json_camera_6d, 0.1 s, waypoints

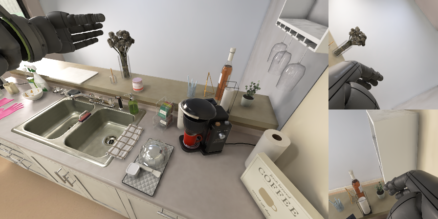R 375 -196 206, -54 21 82, 75 -33 58, 81, tips 13 -10 103, 18 89 104, 3 90 105, -11 90 102, -24 88 86. L -135 -181 291, 89 -35 30, 43 43 -79, 81, tips 13 10 103, 18 -89 104, 3 -89 105, -11 -90 102, -24 -88 86. Camera 715, 0 -78 -63
{"right": {"position": [0.375, -0.196, 0.206], "rotation": [-0.388, -0.922, -0.020, 0.749, -0.328, 0.577], "gripper": 0.081, "thumb": [0.013, -0.010, 0.103], "index": [0.018, 0.089, 0.104], "middle": [0.003, 0.090, 0.105], "ring": [-0.011, 0.090, 0.102], "little": [-0.024, 0.088, 0.086]}, "left": {"position": [-0.135, -0.181, 0.291], "rotation": [-0.147, -0.835, -0.531, 0.432, 0.429, -0.794], "gripper": 0.081, "thumb": [0.013, 0.010, 0.103], "index": [0.018, -0.089, 0.104], "middle": [0.003, -0.089, 0.105], "ring": [-0.011, -0.090, 0.102], "little": [-0.024, -0.088, 0.086]}}

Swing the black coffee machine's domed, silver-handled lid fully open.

{"right": {"position": [0.375, -0.196, 0.206], "rotation": [-0.387, -0.922, -0.021, 0.749, -0.328, 0.577], "gripper": 0.081, "thumb": [0.013, -0.010, 0.103], "index": [0.018, 0.089, 0.104], "middle": [0.003, 0.090, 0.105], "ring": [-0.011, 0.090, 0.102], "little": [-0.024, 0.088, 0.086]}, "left": {"position": [-0.126, -0.154, 0.324], "rotation": [-0.002, -0.790, -0.613, 0.393, 0.563, -0.727], "gripper": 0.081, "thumb": [0.013, 0.010, 0.103], "index": [0.018, -0.089, 0.104], "middle": [0.003, -0.089, 0.105], "ring": [-0.011, -0.090, 0.102], "little": [-0.024, -0.088, 0.086]}}
